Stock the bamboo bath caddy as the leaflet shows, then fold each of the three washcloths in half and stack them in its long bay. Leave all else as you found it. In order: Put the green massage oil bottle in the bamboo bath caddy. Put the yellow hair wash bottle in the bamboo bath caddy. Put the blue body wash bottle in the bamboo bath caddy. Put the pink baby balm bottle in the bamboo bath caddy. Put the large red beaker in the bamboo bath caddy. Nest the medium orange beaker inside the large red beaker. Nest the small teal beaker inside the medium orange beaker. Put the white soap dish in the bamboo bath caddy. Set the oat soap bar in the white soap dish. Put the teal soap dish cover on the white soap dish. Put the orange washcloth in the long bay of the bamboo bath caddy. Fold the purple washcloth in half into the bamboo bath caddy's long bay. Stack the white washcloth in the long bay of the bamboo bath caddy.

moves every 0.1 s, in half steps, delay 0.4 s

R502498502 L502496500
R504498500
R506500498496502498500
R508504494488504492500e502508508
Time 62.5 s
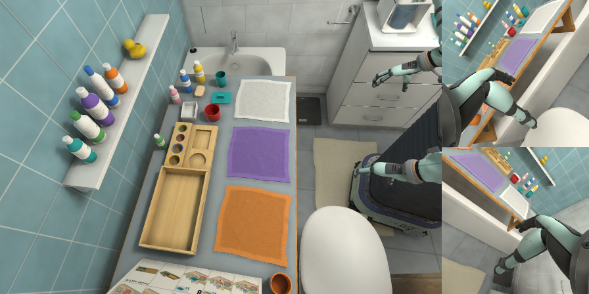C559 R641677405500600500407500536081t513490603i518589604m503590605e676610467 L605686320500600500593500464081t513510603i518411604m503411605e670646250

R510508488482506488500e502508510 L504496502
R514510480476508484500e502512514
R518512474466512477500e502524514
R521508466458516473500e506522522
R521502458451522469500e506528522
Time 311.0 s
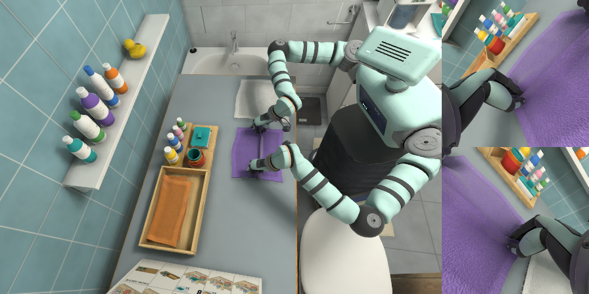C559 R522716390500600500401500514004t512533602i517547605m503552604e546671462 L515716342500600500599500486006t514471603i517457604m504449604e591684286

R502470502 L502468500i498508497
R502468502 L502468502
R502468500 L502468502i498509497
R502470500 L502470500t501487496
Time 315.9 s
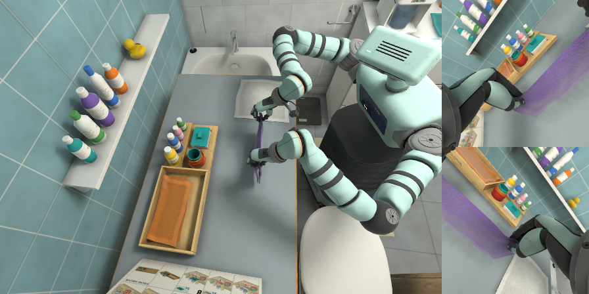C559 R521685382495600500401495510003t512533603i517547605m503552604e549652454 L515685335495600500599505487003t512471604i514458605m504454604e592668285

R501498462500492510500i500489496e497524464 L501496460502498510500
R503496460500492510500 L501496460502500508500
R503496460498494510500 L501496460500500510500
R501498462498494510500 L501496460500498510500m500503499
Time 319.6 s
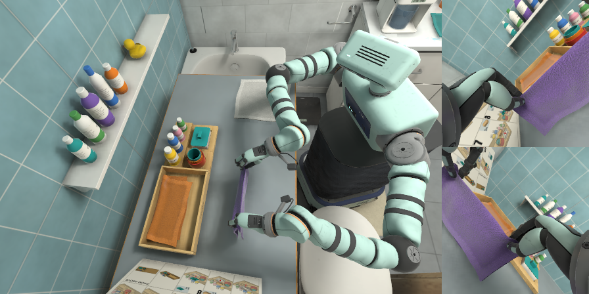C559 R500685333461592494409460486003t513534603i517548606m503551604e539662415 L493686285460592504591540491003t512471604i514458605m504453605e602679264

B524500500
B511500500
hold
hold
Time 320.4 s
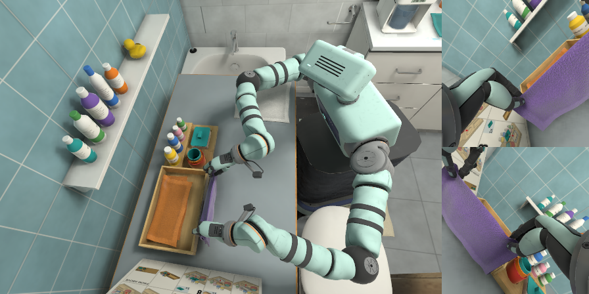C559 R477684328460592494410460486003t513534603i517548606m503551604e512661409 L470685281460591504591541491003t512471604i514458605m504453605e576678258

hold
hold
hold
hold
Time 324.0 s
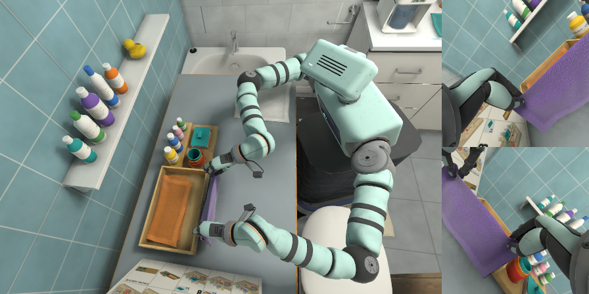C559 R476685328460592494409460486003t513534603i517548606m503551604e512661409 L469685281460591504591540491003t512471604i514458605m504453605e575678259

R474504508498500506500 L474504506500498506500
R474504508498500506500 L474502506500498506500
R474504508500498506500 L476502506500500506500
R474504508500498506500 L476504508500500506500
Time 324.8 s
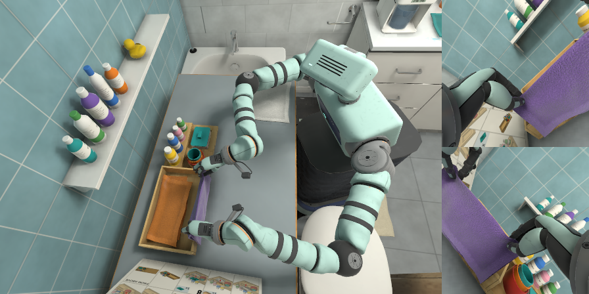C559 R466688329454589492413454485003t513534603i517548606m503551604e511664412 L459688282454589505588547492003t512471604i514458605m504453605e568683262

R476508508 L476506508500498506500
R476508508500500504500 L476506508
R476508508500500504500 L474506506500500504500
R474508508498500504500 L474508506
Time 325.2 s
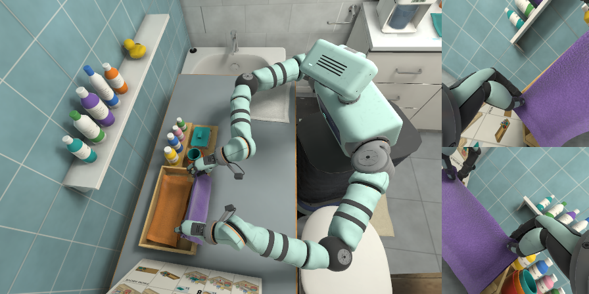C559 R459690330451587492414451485003t513534603i517548606m503551604e510666412 L452690283451587505587549492003t512471604i514458605m504453605e564685265

R474508508498500504500 L476508506498500504500
R474508508500500504500e502504496 L476508506498500506500
R476508508500500504500 L476508508
R476508506498500504500 L476508506500498504500
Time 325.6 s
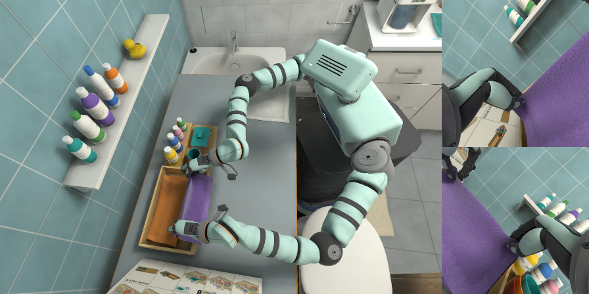C559 R453693331449586491416448486003t513534603i517548606m503551604e510668413 L446692284448586505585552493003t512471604i514458605m504453605e559687269

R476510508 L476510506
R478512508500498504500 L476512508500500504500
R480514506 L478512506
R480514506498500502500 L480514506500500502500
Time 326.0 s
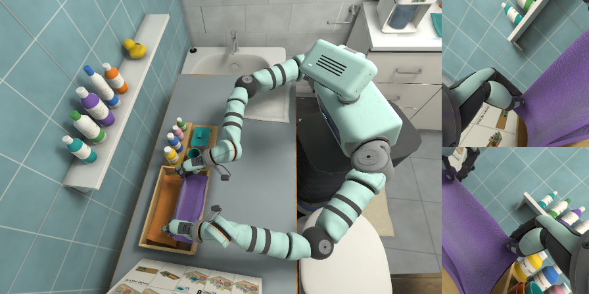C559 R446695332447584491417446486003t513534603i517548606m503551604e510669413 L440695285446584505584554492003t512471604i514458605m504453605e555689273

R480514506498500502500 L480514506500500504500
R478514508500500504500 L480514506
R478514508 L478514508
R480514508498500502500 L478512508500500502500
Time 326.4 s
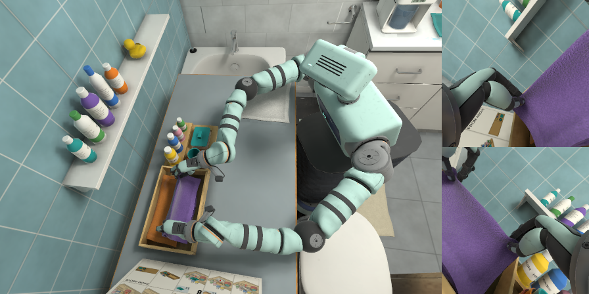C559 R441699333445583490418445485003t513534603i517548606m503551604e510672412 L434699285445583505583556492003t512471604i514458605m504453605e550690277

R480514508498500504500 L480512508500498504500
R480514508 L482512506
R482512508 L484510506500500502500
R488508506500500502500 L490508506500500502500
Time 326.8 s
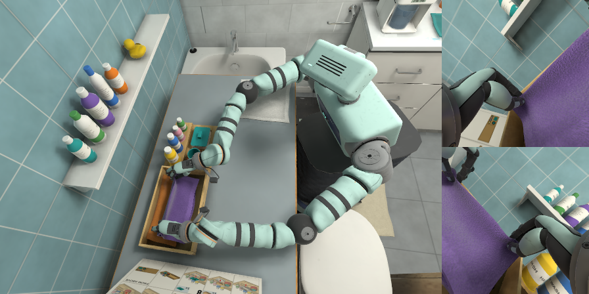C559 R436702333444582490419443486003t513534603i517548606m503551604e510674410 L429703286443582505582557492003t512471604i514458605m504453605e545691283

R492504506 L496504506
hold
hold
L508494504
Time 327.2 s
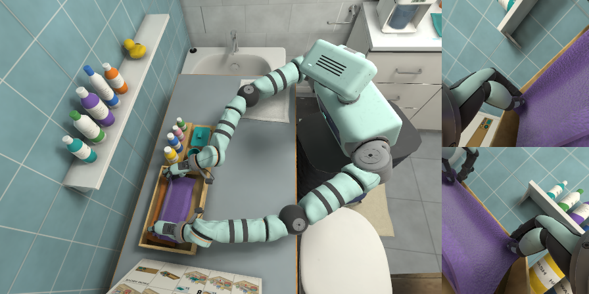C559 R430706334443581490420442486003t513534603i517548606m503551604e511677408 L423706287442581506581558493003t512471604i514458605m504453605e541690290

hold
hold
hold
hold
L510492506
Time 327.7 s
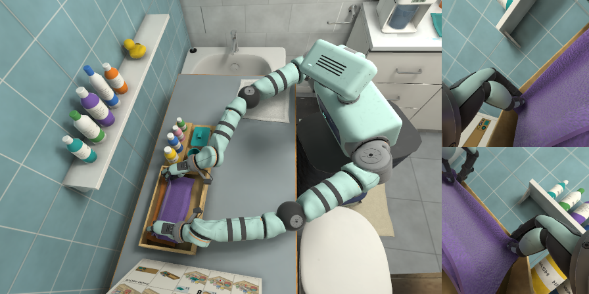C559 R429707334442581490420441486003t513534603i517548606m503551604e512678407 L422707287442581505581559493003t512471604i514458605m504453605e539690293

L512492506
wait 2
R502498504 L504496506
R500498506 L502498506
R496500506 L498498504
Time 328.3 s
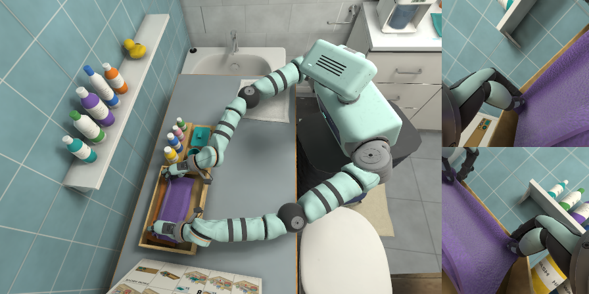C559 R429707334442581490420441486003t513534603i517548606m503551604e512678407 L423707287442581505581559493003t512471604i514458605m504453605e540690292

R494502506 L496498506
R494500506 L500500506
R498498506 L504500506
L506496506
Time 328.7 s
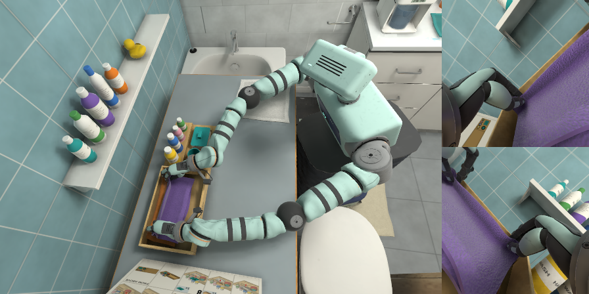C559 R429707334442581490420441486003t513534603i517548606m503551604e512678406 L422707287442581505581559493003t512471604i514458605m504453605e539690293

hold
hold
hold
hold
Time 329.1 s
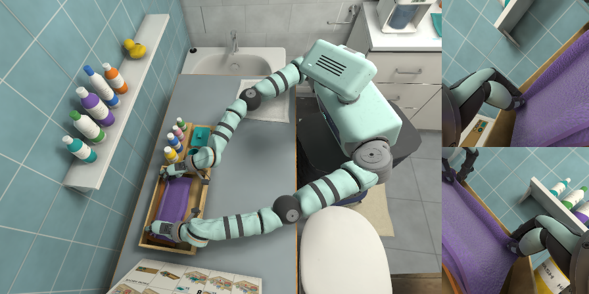C559 R427708334442581490420441486003t513534603i517548606m503551604e513679405 L420708287442581505581559493003t512471604i514458605m504453605e536688297

hold
R506496506
L512496506
hold
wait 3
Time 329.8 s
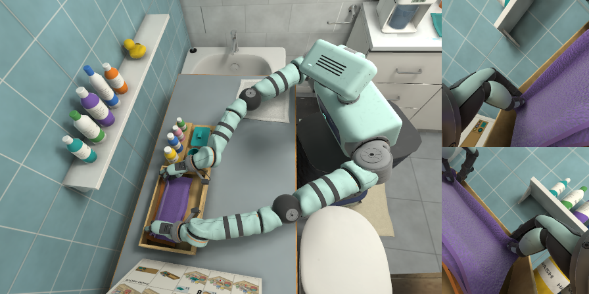C559 R427708335442581490420441486003t513534603i517548606m503551604e513679405 L420708287442581505581559493003t512471604i514458605m504453605e536687298

Rt500503499i500494498m500501500 Lt502491497i503505498m500499499
Rt500492501i500505499m500506501 Lt501503499i503494500m500492500
Rt499485502i500512500m500509501 Lt501510500i502484500m500487500
Rt499484502i500513500m500508501 Lt500512500i501483500m500488500
Rt499488501i500510500 Lt500511501i501485500m500492501
Rt500495500i500504500 Lt500505501i501493500
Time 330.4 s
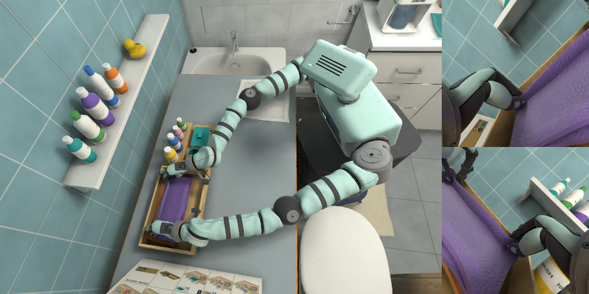C559 R427708335442581490420441486004t513534603i518548606m503552604e513679405 L420708287442581505581559493004t512471604i516457605m504452605e537688297

Li500498500m500499501
Ri500499500
Lt500499500i500501500m500501500
hold
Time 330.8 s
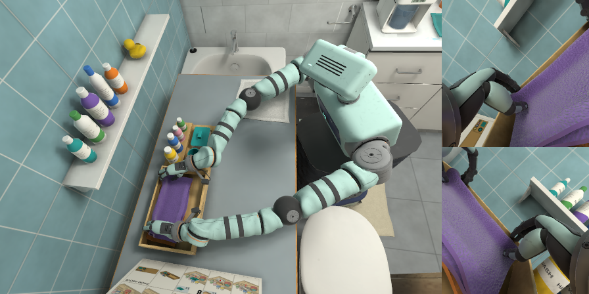C559 R427708335442581490420441486030t512518604i518561605m503560605e513679405 L420708287442581505581559493030t513482604i518440605m504439605e537688297

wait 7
R506492504 L510488504
R510484504 L512482504
R514474504500500498500 L516474504500500498500
R516468504500500494500 L522466502498500496500
R518466504500500494500 L526464502498500494500
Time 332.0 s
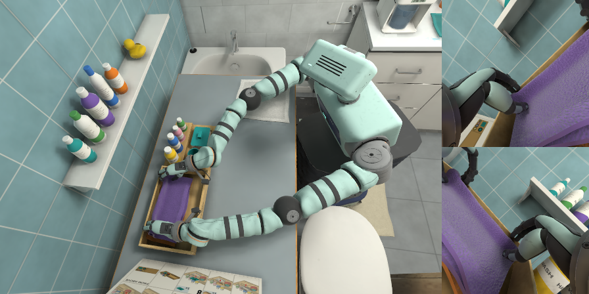C559 R427708335442581490420441486030t513518604i518561605m503560605e513679405 L420708287442581505581559493030t513482605i518439605m504439606e537688297

R522466500502500494500e502478498 L528466502500500492500
R526468500502500490500 L530468501500500490500
R530472501502500488500 L532470501498500490500
R534474501502500488500 L534472501498502488500
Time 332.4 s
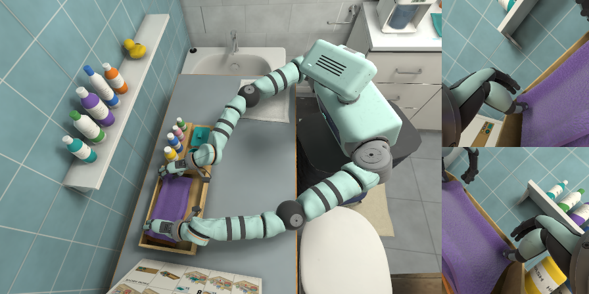C559 R429703335444582490419443486030t513518604i518561605m503560605e512676407 L423703287443582504582557493030t513482605i518439605m504440606e539688293

R532474501502500488500 L534474501500502488500
R532472501500500488500 L532472501500500488500
R532474499502500488500 L532474499498500488500e508478488
R530476499502500488500 L532474501498500490500
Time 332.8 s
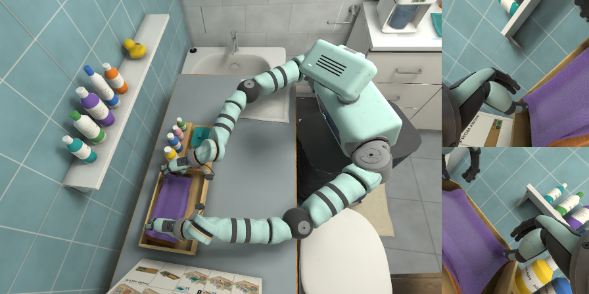C559 R434698334449586491415449485030t513518604i518561605m503560605e511671408 L428698286449586504585551492030t513482605i518439605m504440606e542685286

R530478499502500490500 L530474499500500490500
R524482500500500492500 L522480500500500492500
R514488502 L514488502500500494500
R506492504500500498500 L508494502
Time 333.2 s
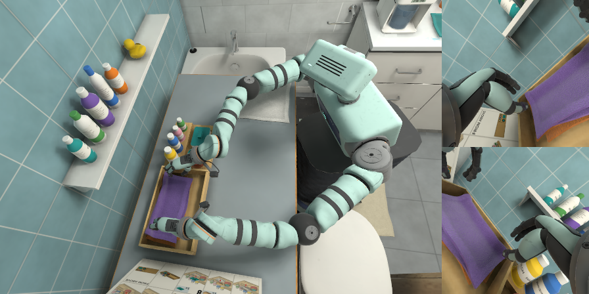C559 R441693333458591493411458484030t513518604i518561605m503560605e511667409 L435693286458591503590542492030t513482605i518439605m504440606e545682281

hold
hold
hold
hold
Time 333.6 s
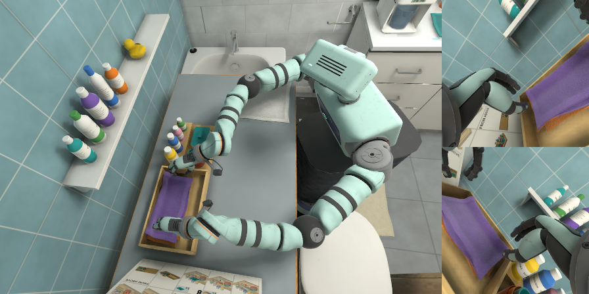C559 R445690332463593493409462484030t513518604i518561605m503560605e512665409 L439690285463593503592538492030t513482605i518439605m504440606e547679279

hold
hold
L500496502
L498496502
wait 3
B498499499
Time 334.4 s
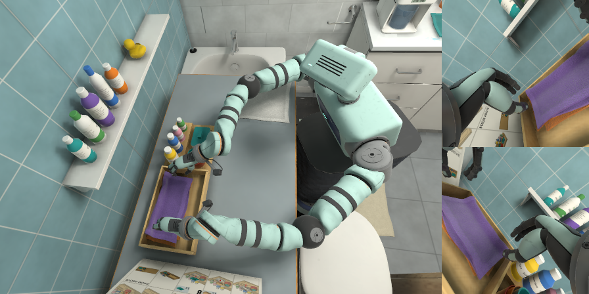C559 R445690332463593493409462484030t513518604i518561605m503560605e512665409 L439690285463593503592537492030t513482605i518439605m504440606e547679279

B490495495
R504496504 B479490490
B468485485
B458481481
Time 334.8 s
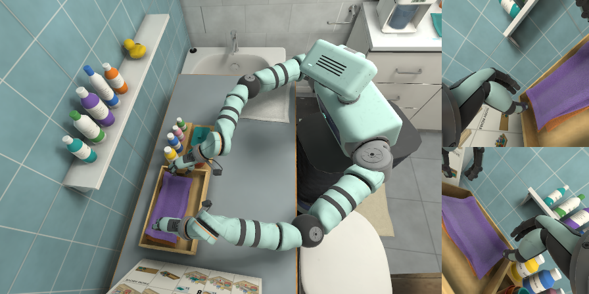C559 R445690332463593493409462484030t513518604i518561605m503560605e512665409 L438690285463593503592537492030t513482605i518439605m504440606e547679280

B450477478
B446475475
R504498504 B444474474
B444474474
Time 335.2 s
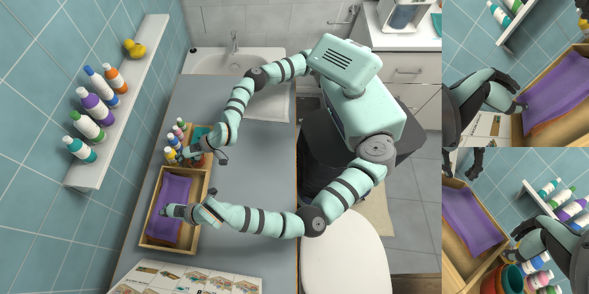C559 R452690346463593495408462487030t513518604i518561605m503560605e520665418 L444690299463593505592537489030t513482605i518439605m504440606e551679287

B446476476
B452478478
B460482481
R498502500 B470486486
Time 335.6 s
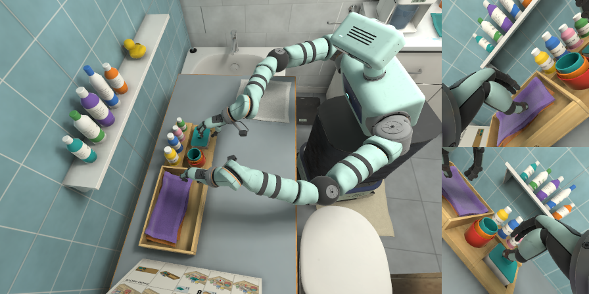C559 R471690375462593497408462494030t513518604i518561605m503560605e542665441 L459690329463593507591537482030t513482605i518439605m504440606e564679309

B481491491
hold
hold
hold
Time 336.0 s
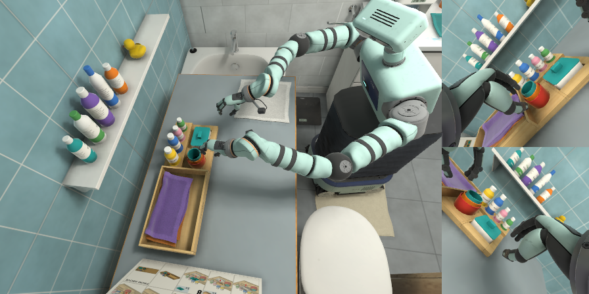C559 R487689397462593499407462500030t513518604i518561605m503560605e565665460 L472689351464593509590538476030t513482605i518439605m504440606e577679327

hold
hold
hold
hold
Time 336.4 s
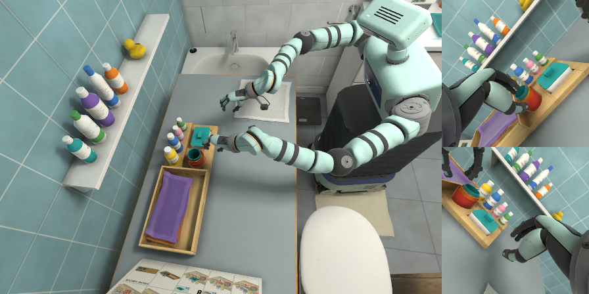C559 R490691402463593500407463501030t513518604i518561605m503560605e570665464 L474690356464593510589537475030t513482605i518439605m504440606e580679332

hold
hold
hold
R510498510t500497500i500503500m500503500 L510496510t500502500i500498500m500498500
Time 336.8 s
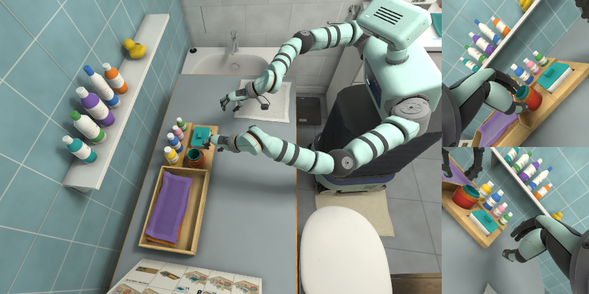C559 R490690402462593500407462501030t513518604i518561605m503560605e570665465 L475689357464593510589538475030t513482605i518439605m504440606e580679331

R516500520500502498500t500491500i500509500m500509500 L518500518498500498500t500508500i500493500m500492500
R523504532500502494500t500488500i500512500m500512500 L528504528498498494500t500513500i500488500m500488500
R529506543498502492500 L535508541498498492500t500511500
R535508549498504492500 L539508547498498492500
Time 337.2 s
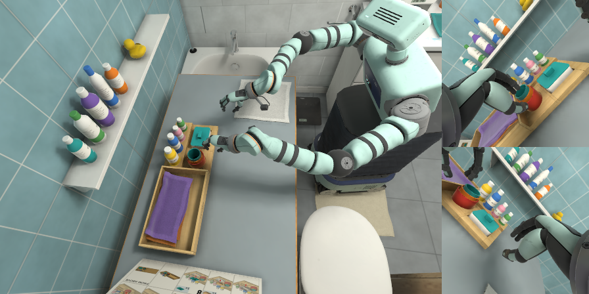C559 R490690402462593500407462501030t513518604i518561605m503560605e570665464 L475690357464593510589537475030t513482605i518439605m504440606e580679331

R537510551500504492500 L541508549498498492500
R537508551500504490500 L543508549498498492500
R535508551500506490500 L543508547498498492500
R535508551500504490500 L541508547498498492500
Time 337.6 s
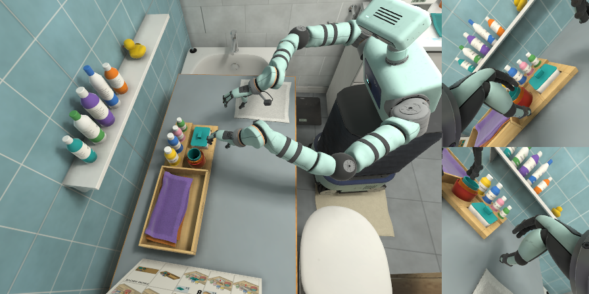C559 R495692409466594500406466503052t512507604i518572605m503572605e568666473 L481692363468594508591533476052t513493605i518428606m504429606e582680329

R537510551498504490500e501500548 L541510549500500490500
R537510551498504490500e505494550 L541510549498500490500
R535508551500504490500e505498546 L541508549498498492500
R535508549500504490500e507502544 L541506549498498492500
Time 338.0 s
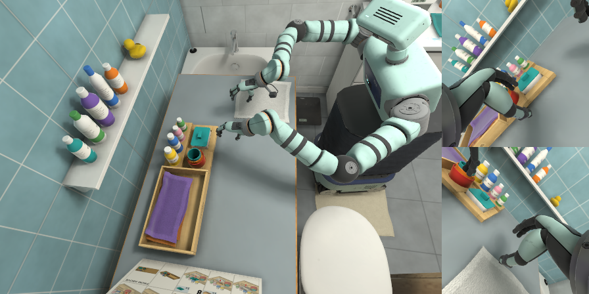C559 R503694419472596501404472506054t513506604i518573605m503573605e567667486 L490694373473596506593528477055t513495605i518427605m504428606e583680326

R535510549500504490500 L541508547498498490500
R537508551500506490500 L541508549498498490500
R537510549500506490500 L541510549498498492500
R535510549500504490500 L541508547498498492500
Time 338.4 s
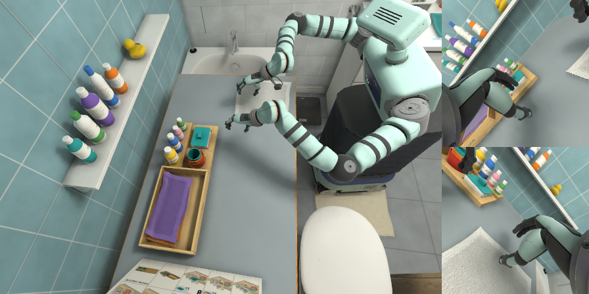C559 R511697430478598501403478509054t513506604i518573605m503573605e568666498 L499697384479598505595522478055t513495605i518427605m504428606e583680327

R535510549500504492500 L541510547498498492500
R535508549500504492500 L541508549498500492500
R535508549500504490500 L541508547498500490500
R535508549498504490500 L541508547498498490500
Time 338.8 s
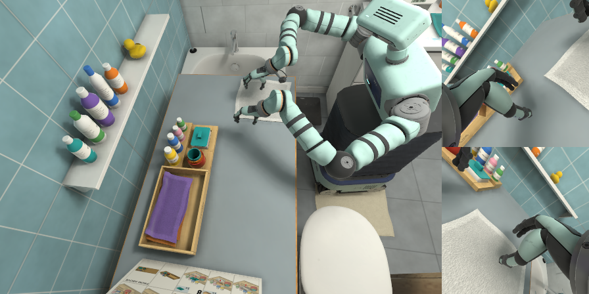C559 R519700441485599501402485512054t513506604i518573605m503573605e571665508 L508700394485599503597515479055t513495605i518427605m504428606e581679330

R533510547498504490500 L539510545498498492500
R529520541500504492500 L535518539500498492500
R525528532500504492500 L527528532500498492500
R518538524500502492500 L520540524498500494500
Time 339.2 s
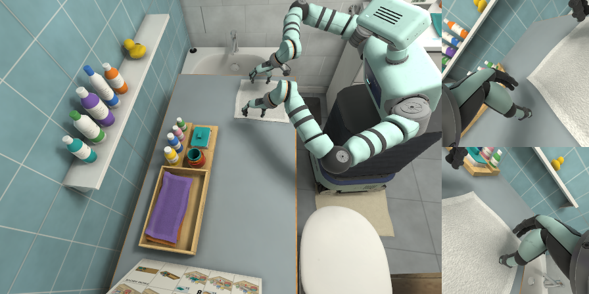C559 R526703450490600501402490515054t513506604i518573605m503573605e575664518 L516702403491600502598509480055t513495605i518427605m504428606e579678334

R512546516500500494500 L514546514498500496500
R508536508500500496500 L508536508500500496500
R506520502 L504522504
R504508500 L504508500
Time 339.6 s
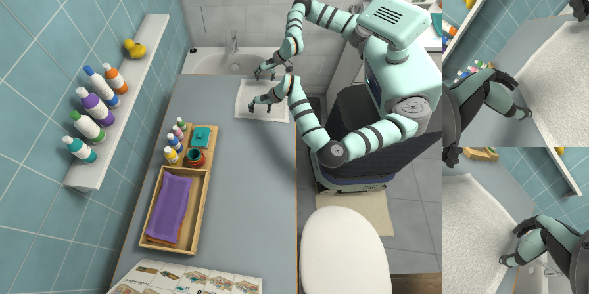C559 R533709460497600500402497518054t513506604i518573605m503573605e580665527 L524708412497600501598503482055t513495605i518427605m504428606e576679339

hold
hold
hold
hold
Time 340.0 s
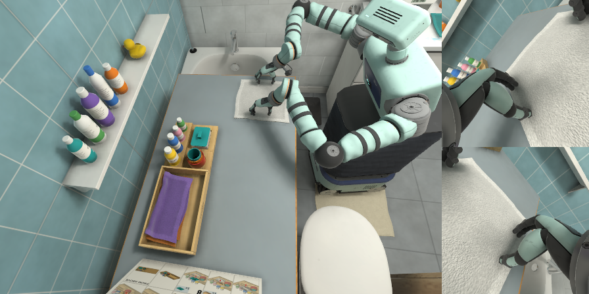C559 R534716462500600500402500518054t513506604i518573605m503573605e581669529 L525716414500600500598500481055t513495605i518427605m504428606e576683341

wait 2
R500496496 L502496498
hold
R502496498 L502498498
hold
L502496498
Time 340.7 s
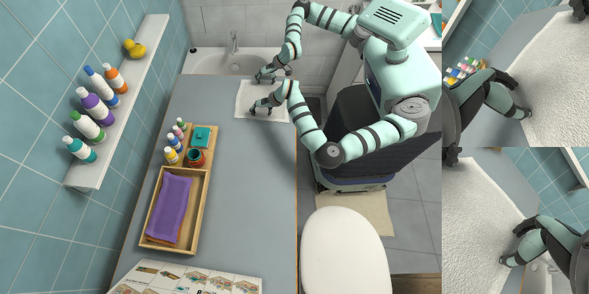C559 R534716461500600500402500518054t513506604i518573605m503573605e581669529 L525716414500600500598500481055t513495605i518427605m504428606e576683341

hold
R500498500 L500498500
R500500500 L500502500
R500502500 L500504500
R502502498 L502502500
R502502498 L502502500
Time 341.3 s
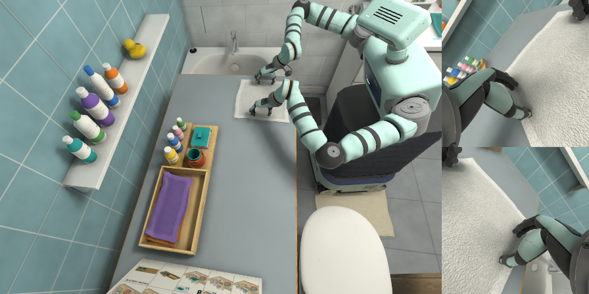C559 R534716461500600500402500518054t513506604i518573605m503573605e581669529 L525716414500600500598500481055t513495605i518427605m504428606e576683340

R502502500 L502502500
R502504500 L502502500m500499500
R502504500 L502502500
R502506500m500501500 L502502500
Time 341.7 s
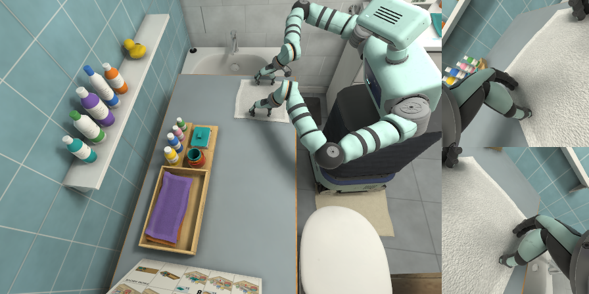C559 R533717461500600500402500518054t513506604i518573605m503573605e580670528 L524717414500600500598500482055t513495605i518427605m504428606e576684340

hold
L502504500m500499500
hold
hold
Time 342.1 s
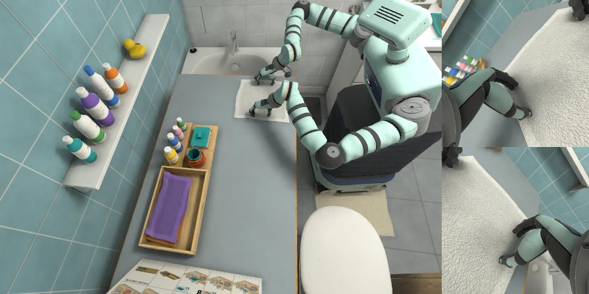C559 R533718461499600500402499518055t513506604i518573605m503573605e580671528 L525718414499600500598501482055t512494605i518427605m504427605e576684341

Rt500499501m501500501 L500502500t501501499
R502504500 Li499500500
R502502500
hold
R502504500m500501500
Rt500497500m501500500
Rt500502500i500497500m500498500 Lt501500501
Rt500507500i500494500m500497500
Rt500510500i500492500m500496500
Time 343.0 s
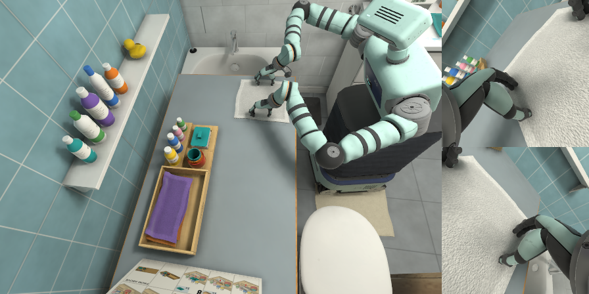C559 R533718461499600500402499518054t513506605i518573605m504573605e580671528 L525718414499600500598501481055t512495604i517427605m503427605e576685341

Rt500511499i500492499m500495499 Lt501497500i500502499m500502500
Rt501513498i500491499m500493499 Lt500495500i500505500m500505500
Rt501514498i499491499m500493499
Rt501515498i499491499m500492500 L502500500i500506500
Rt501514498i500492499m500492500 Lt500495500m500505500
Rt501512498i500492499m500492500 L502502500t500495500i500505500m500505500
R502504500t500510498i500493499m500491499 Lt500495500i500505500m500505500
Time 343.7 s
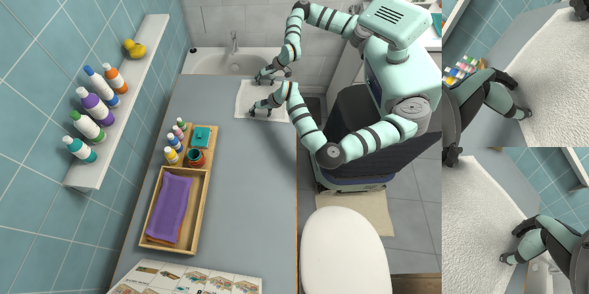C559 R533718461499600500402499518045t513510605i518566605m504570605e580671528 L525718414499600500598501481054t513494604i517428605m503427605e576684341

Rt500508498i500493499m500491499 Li500505500m500505500
Rt500507499i500494499m500491499 Li500505500m500505500
Ri500494499m500491499 Lt500499500i500505500m500505500
Rt500505499i500495499 Li500505500m500505500
